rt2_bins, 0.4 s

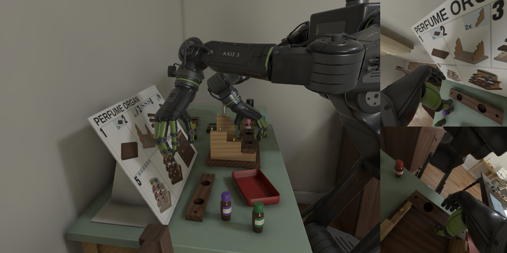R 351 -2 856, 0 -1 -100, -98 21 0, 52, tips 15 13 125, 22 81 126, 4 80 125, -12 81 122, -28 83 109. L 601 261 947, -22 5 -97, -84 -53 16, 56, tips 15 -12 125, 21 -82 125, 4 -83 125, -12 -83 122, -27 -81 111. Base. Camera 594 846 1185, -4 -95 -31, -100 5 -4

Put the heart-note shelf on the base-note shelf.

0 129 127 183 128 128 126 110 128 126 128 127 128 128 128 129 128 128 129 128 128 130 128 128 128 128 128 128 128 107 128 128 128 128 128 128 128 128 128 128 128 128 128 128 128 128 128 128
